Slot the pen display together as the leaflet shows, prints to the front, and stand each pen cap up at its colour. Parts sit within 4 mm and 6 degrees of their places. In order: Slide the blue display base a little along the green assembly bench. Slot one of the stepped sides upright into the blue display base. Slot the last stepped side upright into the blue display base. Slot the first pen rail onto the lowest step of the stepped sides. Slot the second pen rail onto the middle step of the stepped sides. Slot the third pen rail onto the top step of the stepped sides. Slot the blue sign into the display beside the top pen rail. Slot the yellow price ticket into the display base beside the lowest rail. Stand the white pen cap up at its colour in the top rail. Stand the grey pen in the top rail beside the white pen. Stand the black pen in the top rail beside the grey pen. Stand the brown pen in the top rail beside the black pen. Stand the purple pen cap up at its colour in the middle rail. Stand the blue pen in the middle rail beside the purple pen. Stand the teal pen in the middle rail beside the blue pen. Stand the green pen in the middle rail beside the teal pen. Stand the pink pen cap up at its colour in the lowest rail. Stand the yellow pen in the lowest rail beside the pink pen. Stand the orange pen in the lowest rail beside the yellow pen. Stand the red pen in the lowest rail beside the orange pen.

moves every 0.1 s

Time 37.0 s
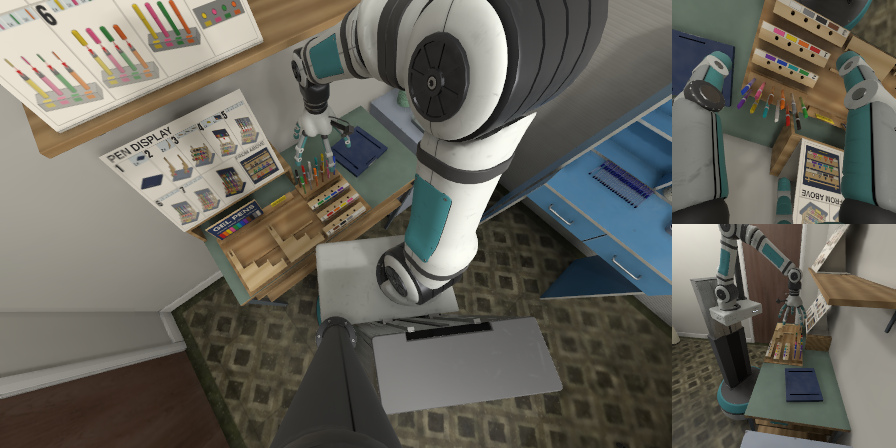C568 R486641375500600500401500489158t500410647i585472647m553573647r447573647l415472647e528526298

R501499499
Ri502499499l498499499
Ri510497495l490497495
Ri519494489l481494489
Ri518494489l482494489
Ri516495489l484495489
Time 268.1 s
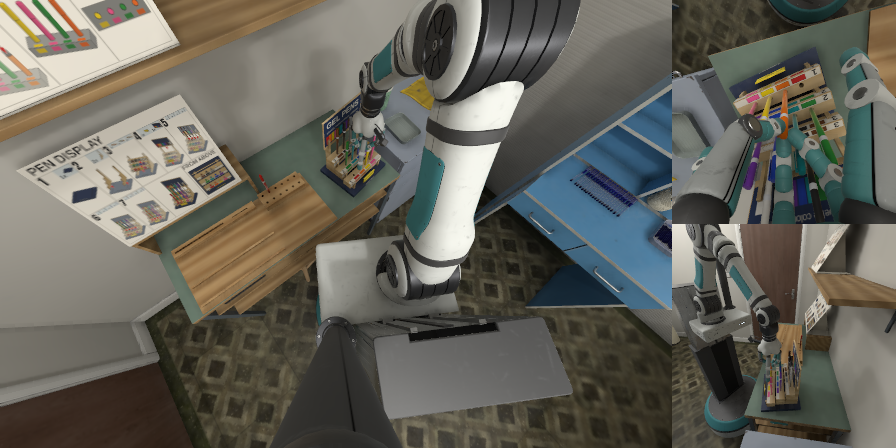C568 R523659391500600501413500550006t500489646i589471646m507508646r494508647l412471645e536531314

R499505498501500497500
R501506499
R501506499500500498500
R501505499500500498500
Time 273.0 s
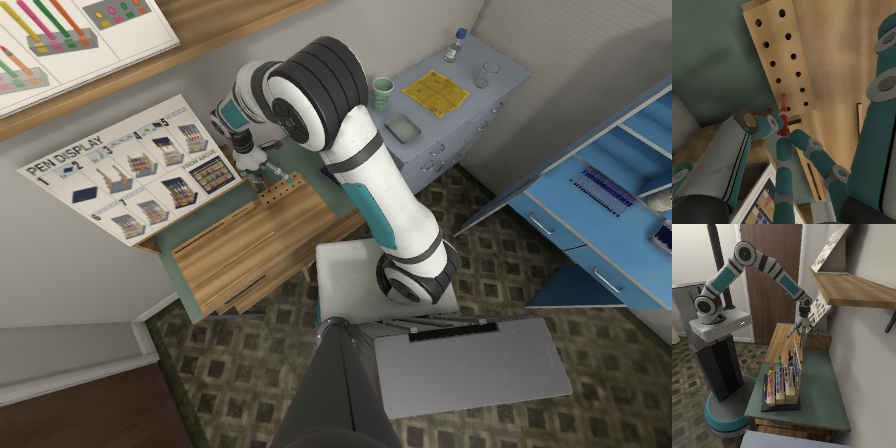C568 R430670367500600500444500417014t500485646i612464629m509512646r491512647l387463629e494548314

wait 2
Rt500501500m499499500r501498500
Rt500504500m497497500r503496500
hold
Rt500504500m497496500r503496499
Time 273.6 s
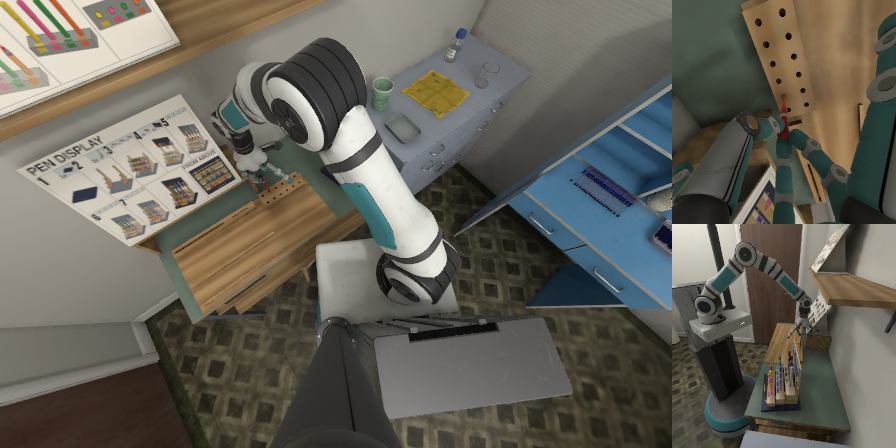C568 R430671367500600500444500417009t500488646i612464629m508510647r493510647l387463629e494548314

Rm497496500r504495499
Rm499499499r502498499
Rt500505497i499500501m497497497r503496497l502501502
Rt500508495i496501504m496495495r504495495l506502505
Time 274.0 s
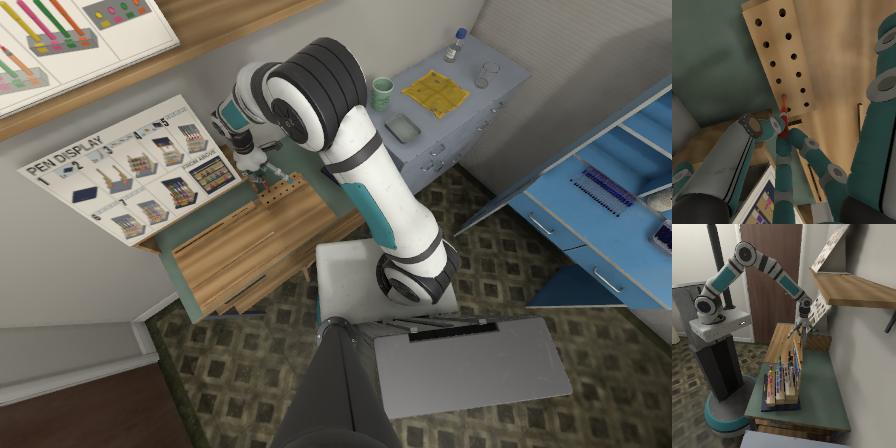C568 R430671367500600500444500417007t500488647i612464629m507509647r493509647l387464629e494548314

Ri494502505m496495496r504495496
Ri494502505r504494496l506502505
Ri494502505m496495497l506502505
R502498499i494502505l506502505
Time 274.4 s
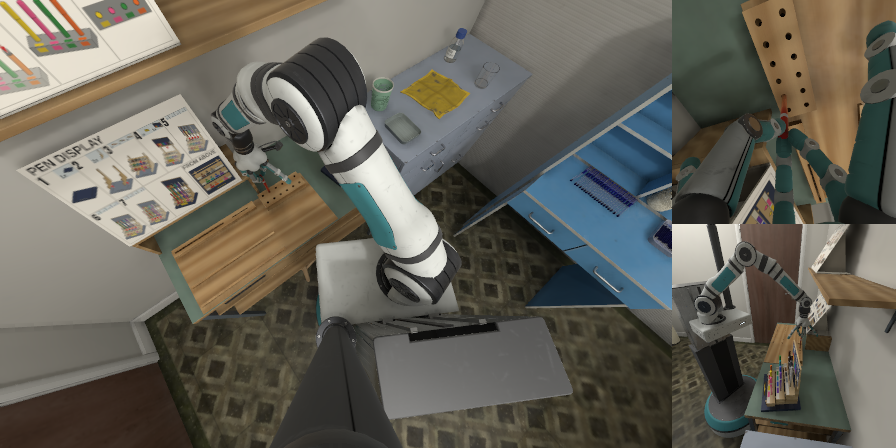C568 R430671367500600500444500417006t500489646i606466634m507509646r494509646l394466635e494548314

R502497499i494502504l506502504
R501492499i494502504l506502504
R501486499i494502504l507502504
R501478499i493502504l507502504
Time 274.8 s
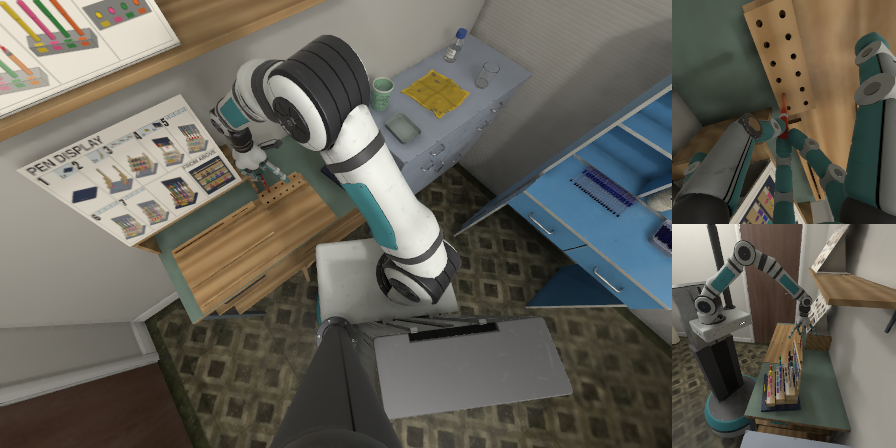C568 R430668367500600500444500417006t500489646i599468639m507509646r494509646l402468640e495547313

R504473497
R516473489i493502504r504494497l506502503
R532478481500502499500
R550481479500509500500i495502503l504501502
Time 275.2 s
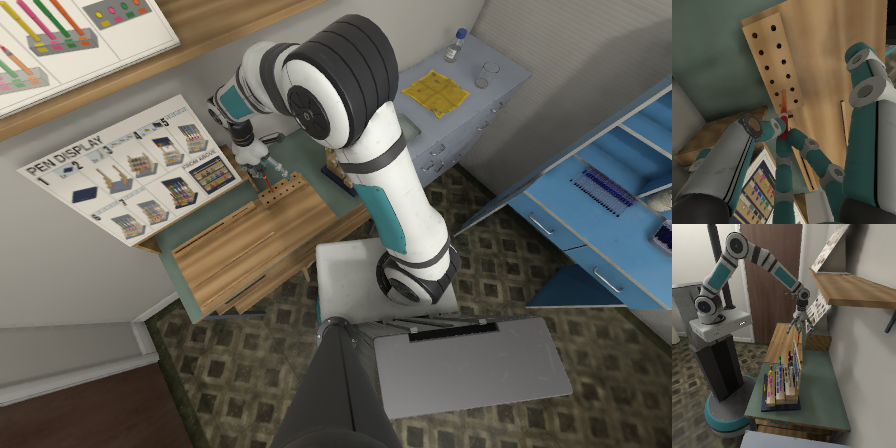C568 R437657363500600500443500418006t500489646i592470644m507509646r494509647l408470644e502539307

R564485481500516500500
R571489488500525500500
R573492495499532499500
R573495502499536499500
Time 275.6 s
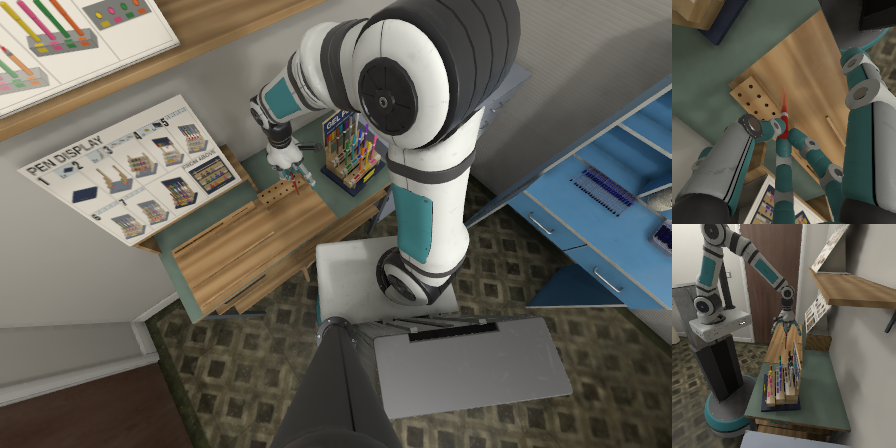C568 R465653358499600500418500443006t500489646i589471645m507509646r494508647l411471645e520528298

R573497507500537499500
R573498511500538499500
R573499514500538499500
R572500519500536499500
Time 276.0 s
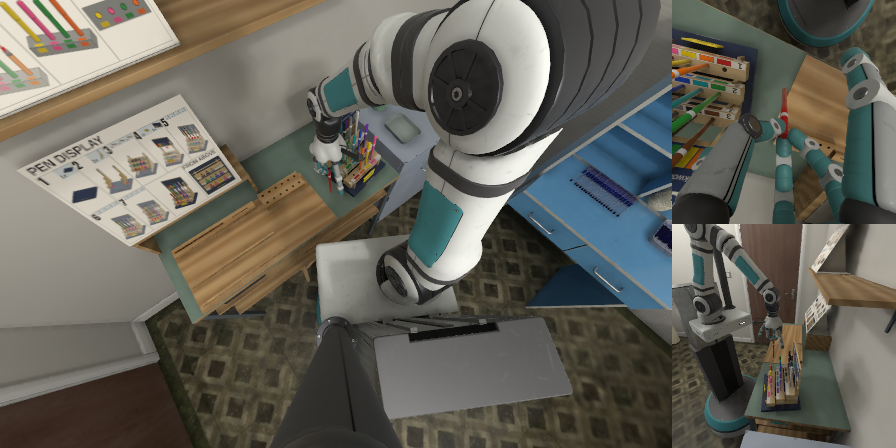C568 R493652362499600500401499488006t500489646i589471645m507509646r494508647l411471645e532524293

R568501525500534499500
R554502536500528499500
R536504546500521499500
R513505541500515499500
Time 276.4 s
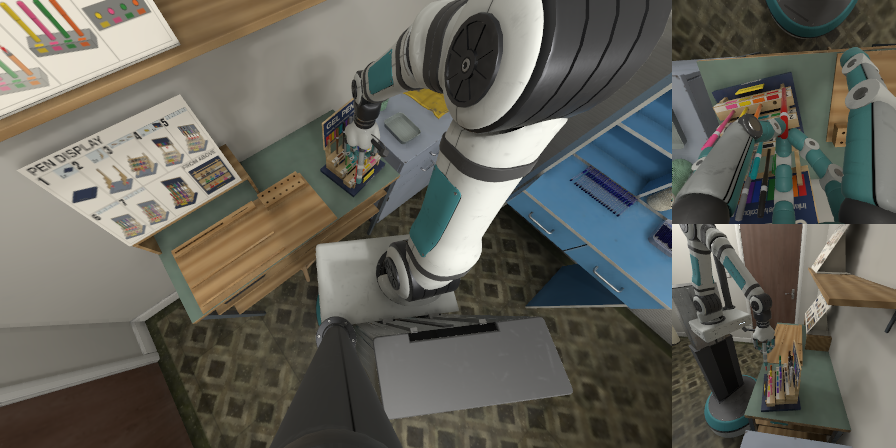C568 R519653377499600500407499537006t500489646i589471645m507509646r494508647l411471645e536526301

R495504528500510499500
R491505513501507499500
R496506503501507499500
R500504500
